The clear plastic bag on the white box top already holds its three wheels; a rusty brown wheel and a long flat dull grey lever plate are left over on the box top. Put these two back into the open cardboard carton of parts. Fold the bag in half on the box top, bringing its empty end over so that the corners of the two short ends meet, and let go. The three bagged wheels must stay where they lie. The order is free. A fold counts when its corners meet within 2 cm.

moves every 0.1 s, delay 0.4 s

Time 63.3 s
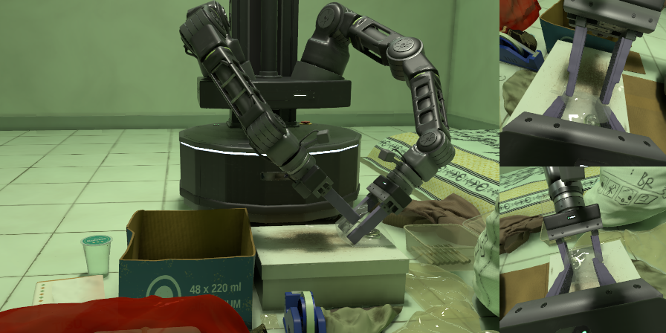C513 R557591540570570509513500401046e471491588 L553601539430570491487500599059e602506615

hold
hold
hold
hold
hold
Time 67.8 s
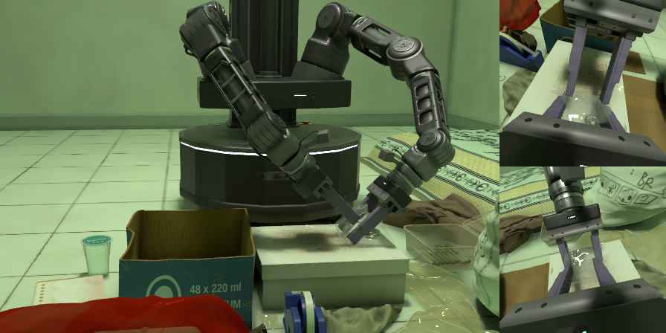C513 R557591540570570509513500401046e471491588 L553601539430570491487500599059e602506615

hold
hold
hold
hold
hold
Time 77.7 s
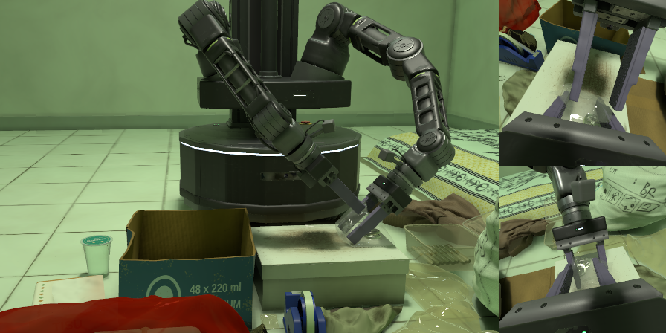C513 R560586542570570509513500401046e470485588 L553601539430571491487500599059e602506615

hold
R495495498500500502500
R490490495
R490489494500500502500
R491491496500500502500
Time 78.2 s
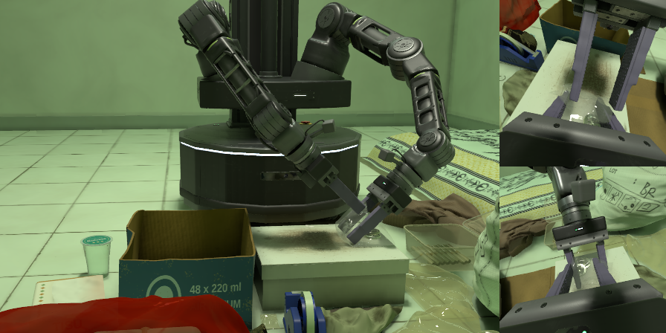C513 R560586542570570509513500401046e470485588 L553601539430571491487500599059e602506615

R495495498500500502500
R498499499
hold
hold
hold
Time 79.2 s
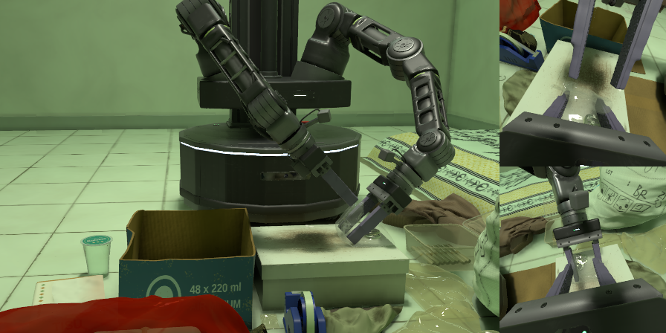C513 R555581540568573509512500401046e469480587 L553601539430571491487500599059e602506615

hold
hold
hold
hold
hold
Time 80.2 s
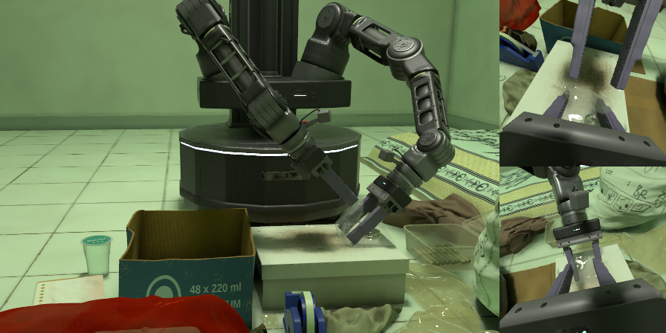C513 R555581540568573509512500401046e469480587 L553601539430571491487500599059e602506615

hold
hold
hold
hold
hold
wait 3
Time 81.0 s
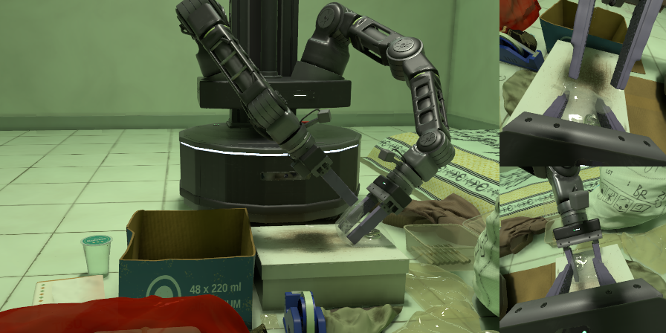C513 R555581540568573509512500401046e469480587 L553601539430571491487500599059e602506615

hold
hold
hold
hold
hold
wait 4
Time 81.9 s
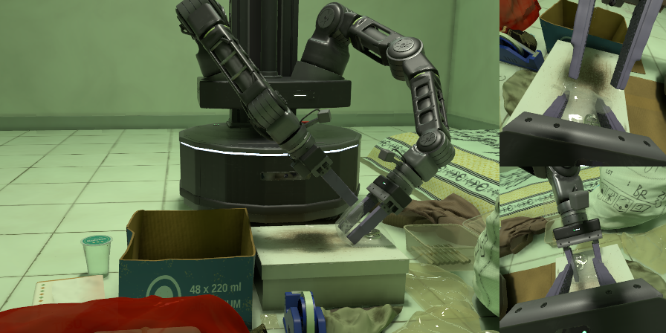C513 R555581540568573509512500401046e469480587 L553601539430571491487500599059e602506615

hold
hold
hold
hold
hold
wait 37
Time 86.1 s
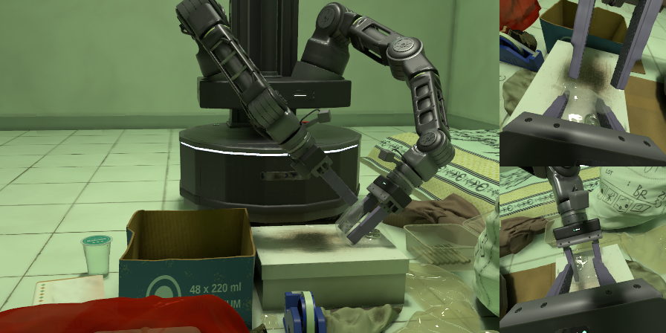C513 R555581540568573509512500401046e469480587 L553601539430571491487500599059e602506615

hold
hold
hold
hold
hold
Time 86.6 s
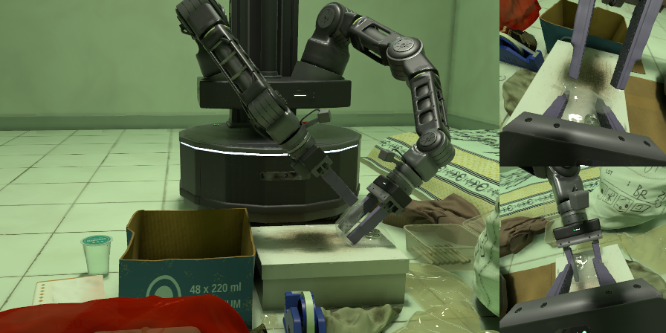C513 R555581540568573509512500401046e469480587 L553601539430571491487500599059e602506615

hold
hold
hold
hold
hold
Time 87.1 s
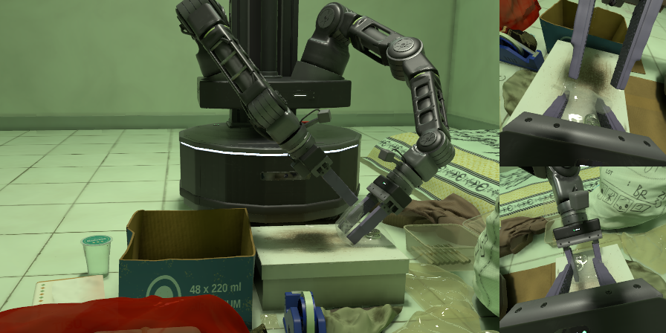C513 R555581540568573509512500401046e469480587 L553601539430571491487500599059e602506615

hold
hold
hold
hold
hold
hold
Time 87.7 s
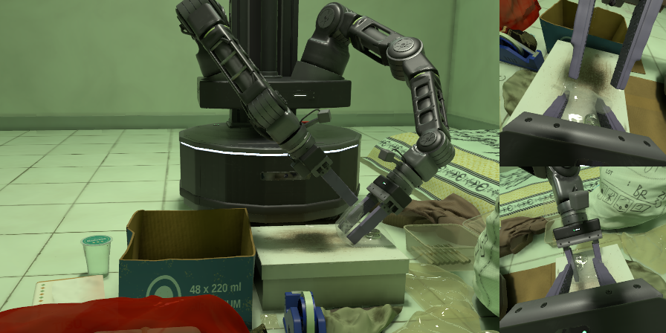C513 R555581540568573509512500401046e469480587 L553601539430571491487500599059e602506615

hold
hold
hold
hold
hold
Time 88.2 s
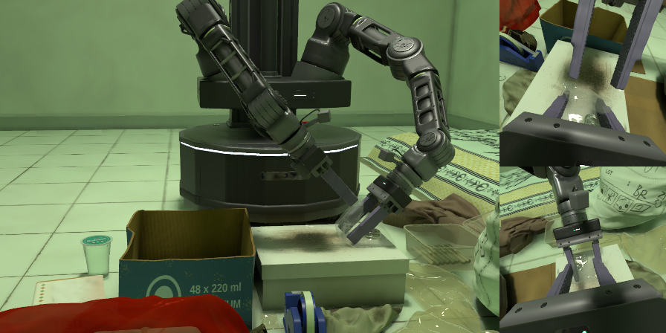C513 R555581540568573509512500401046e469480587 L553601539430571491487500599059e602506615

hold
hold
hold
hold
hold
hold
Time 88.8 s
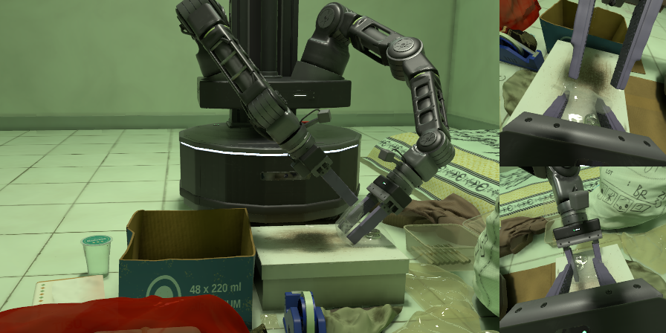C513 R555581540568573509512500401046e469480587 L553601539430571491487500599059e602506615

hold
R500499500496494503484
R500497499493488506500
R501496499492485508500
R500497500492485508500
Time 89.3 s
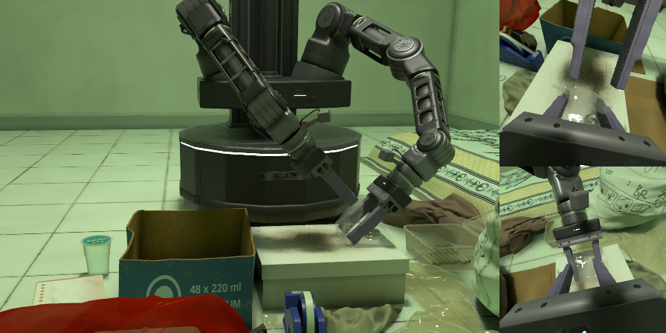C513 R555581540568573509512500401046e469480587 L553601539430571491487500599059e602506615

R501496500492485508500
R500497499492485508500
R501497499492485508500
R501498499492485508500e513498503
R501498499491485508500
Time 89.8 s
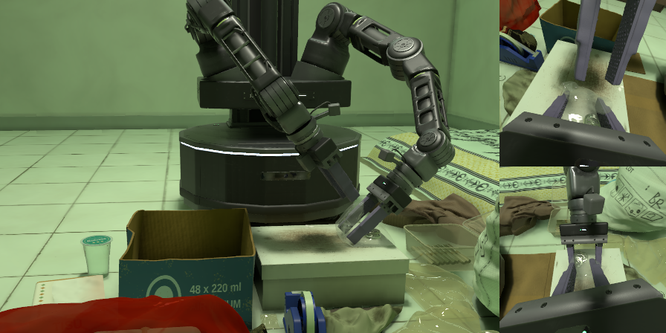C513 R555579540558581513533491406030e475477588 L553601539430570491487500599059e602506615

R502499499491486508500
R502499498492486508500
R502499499492485508500
R502500499492485508500
R503500498492485508500
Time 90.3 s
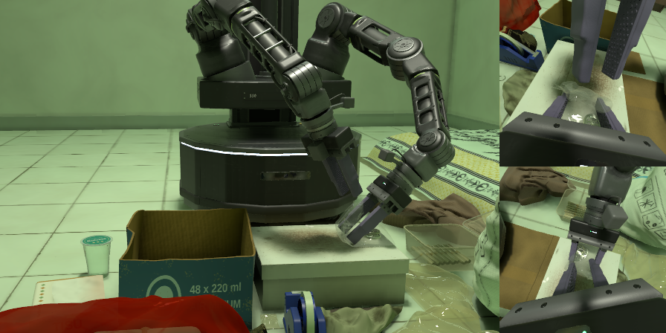C513 R555577539542590513560484422030e484474590 L553601539430571491487500599059e602506615

R503501498492485508500
R504501499492486507500
R503501499492486507500
R503501498492485508500
R504501498492485508500
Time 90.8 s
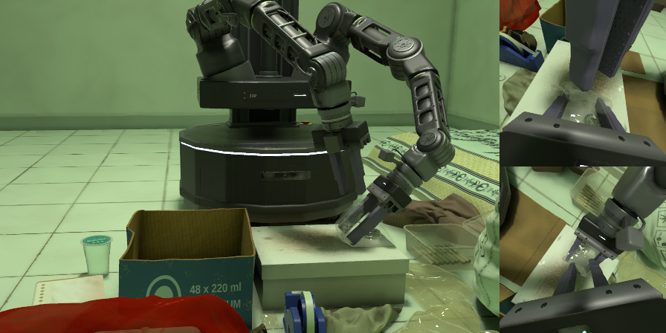C513 R556577539525597508582483445030e493473592 L553601539430570491487500599059e602506615

R504501498491485508500
R504501498491485508500
R505501499493487507500
R504501500496492504500
hold
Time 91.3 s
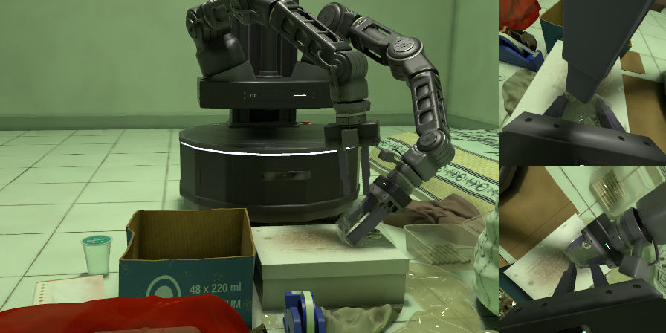C513 R558577538510599497595489472030e501472596 L553601539430570491487500599059e602506615

hold
hold
hold
hold
hold
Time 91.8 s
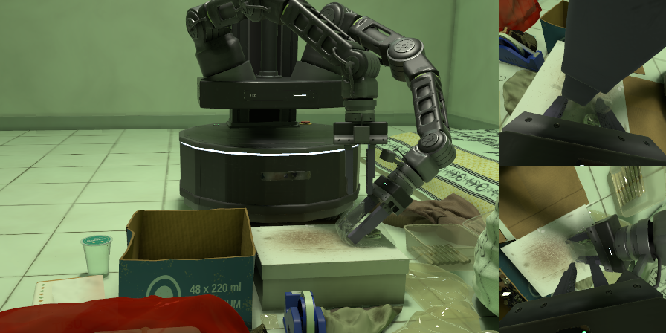C513 R559577536502599487600497491030e506470599 L553601539429570491487500599059e602507615

hold
hold
hold
hold
hold
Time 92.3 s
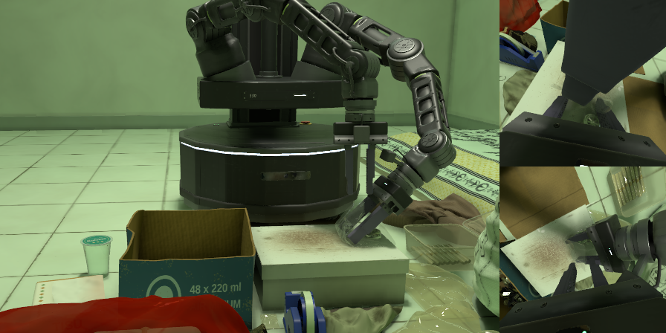C513 R559577536502599487600497491030e506470599 L553601539429570491487500599059e602507615

hold
hold
hold
hold
hold
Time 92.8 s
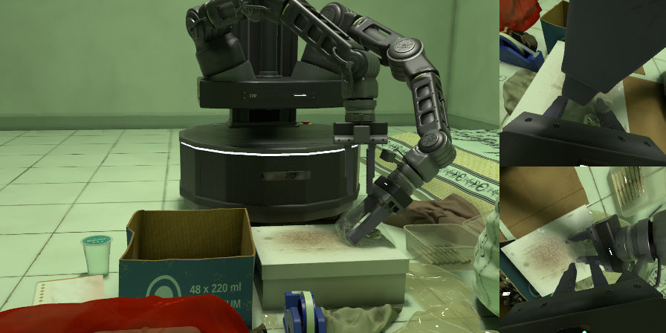C513 R559577536502599487600497491030e506470599 L553601539429570491487500599059e602507615

hold
hold
hold
hold
hold
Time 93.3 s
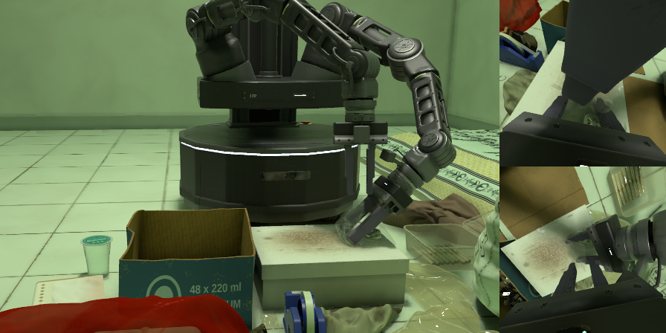C513 R559577536502599487600497491030e506470599 L553601539429570491487500599059e602507615

hold
hold
hold
hold
hold
hold
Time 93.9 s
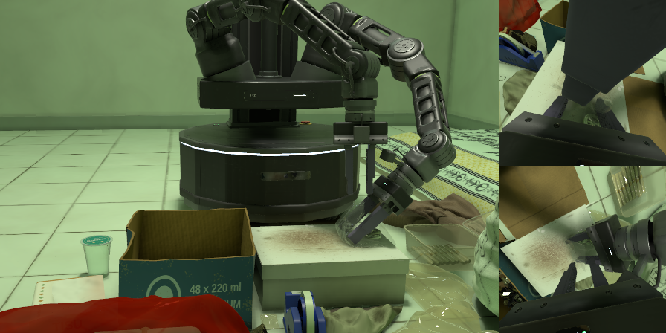C513 R559577536502599487600497491030e506470599 L553601539429570491487500599059e602507615

hold
hold
hold
hold
hold
hold
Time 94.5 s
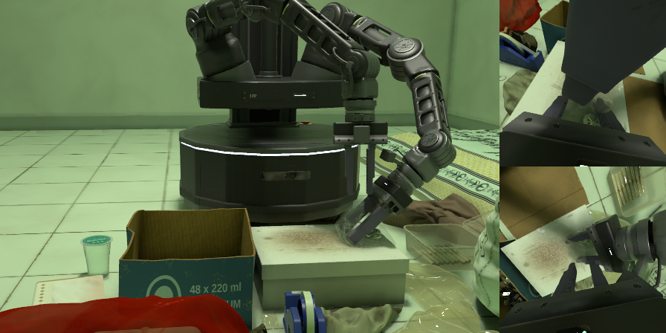C513 R559577536502599487600497491030e506470599 L553601539429570491487500599059e602507615

hold
hold
hold
hold
hold
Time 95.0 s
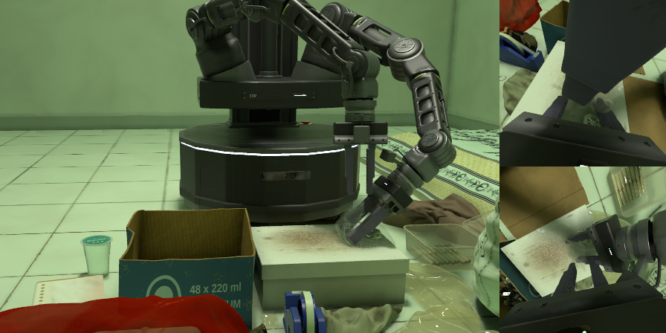C513 R559577536502599487600497491030e506470599 L553601539429570491487500599059e602507615

hold
hold
hold
hold
hold
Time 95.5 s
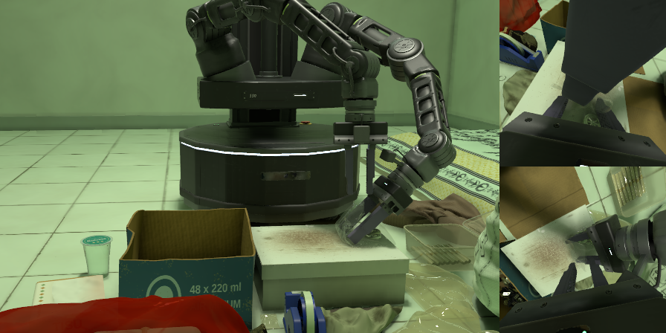C513 R559577536502599487600497491030e506470599 L553601539429570491487500599059e602507615

hold
hold
hold
hold
hold
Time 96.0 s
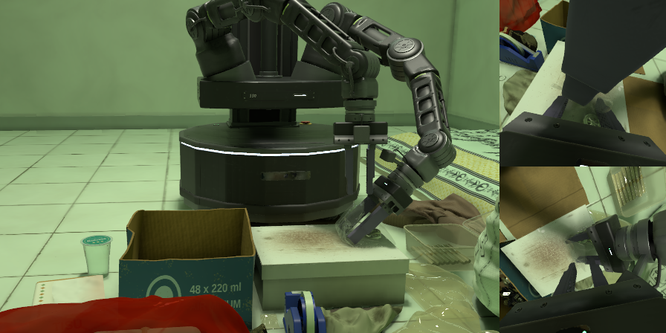C513 R559577536502599487600497491030e506470599 L553601539429570491487500599059e602507615

hold
hold
hold
hold
hold
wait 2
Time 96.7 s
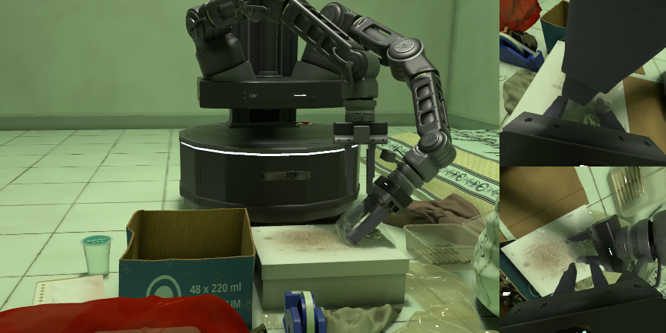C513 R559577536502599487600497491030e506470599 L553601539429570491487500599059e602507615

R498504496500506499496 L499503500500501505500
R494507489499512498500 L500502500499501511500
R494510484499514498500 L501502501499500508500
R499511484499513498500 L500503501
R501508490499508498500
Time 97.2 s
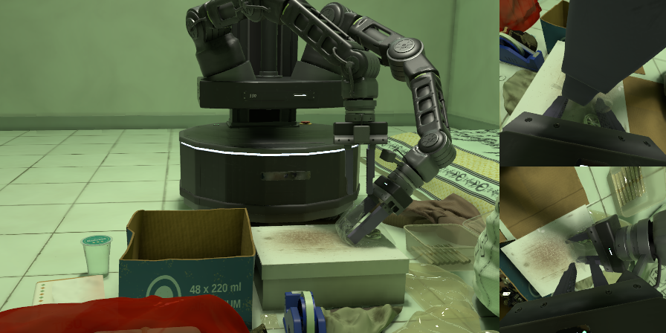C513 R559577536502599487600497491030e506470599 L553601539429570491487500599059e602507615

hold
hold
R501501500
hold
hold
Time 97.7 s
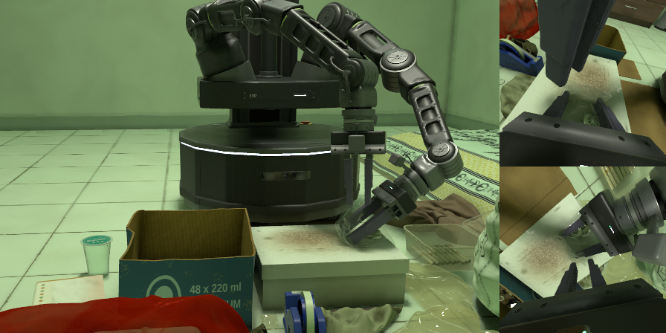C513 R558581530503599485595493471026e507478599 L553601539421561490487500599059e597514616

hold
hold
hold
hold
hold
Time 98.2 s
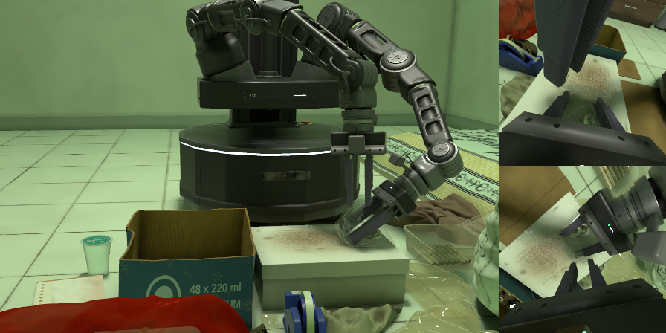C513 R558581530503599485595493471026e507478599 L553601539421561490487500599059e597514616

hold
hold
hold
hold
hold
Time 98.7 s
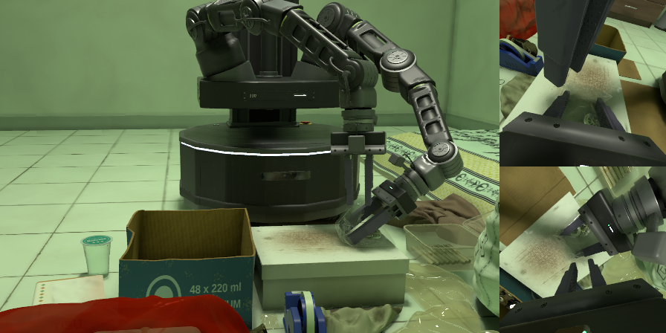C513 R558581530503599485595493471026e507478599 L553601539421561490487500599059e597514616

hold
hold
hold
hold
hold
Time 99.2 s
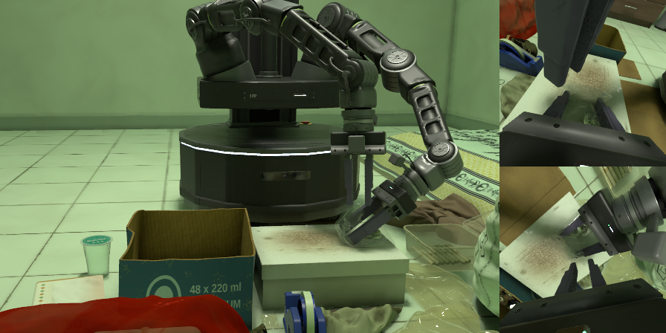C513 R558581530503599485595493471026e507478599 L553601539421561490487500599059e597514616

R502501508503495499505
R504502516505489497500
R504505517505489496500
R504508513504491497500
R503511508
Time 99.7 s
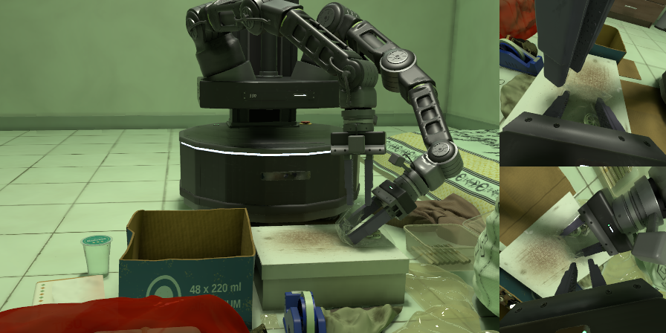C513 R558581530503599485595493471026e507478599 L553601539421561490487500599059e597514616

R501513503
R500514501
R501513501
R501508500
hold
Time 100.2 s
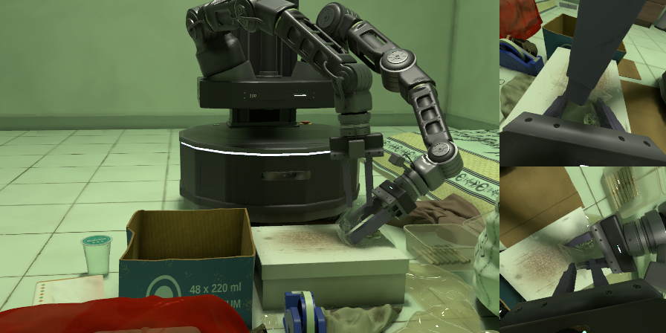C513 R560584537509599493599490486031e504477597 L553601539421561490487500599059e597514616

hold
R500500499500500500497
hold
hold
hold
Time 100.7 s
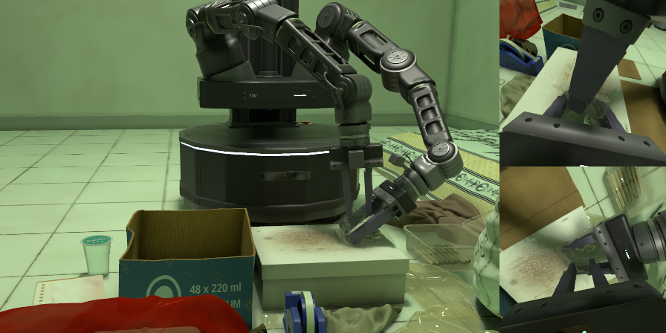C513 R560589537509599493598490486031e505481597 L553601539422561490487500599059e597514616

R501501500500500500497
hold
R500500500500500500497
R500500500
R500501500500500500497
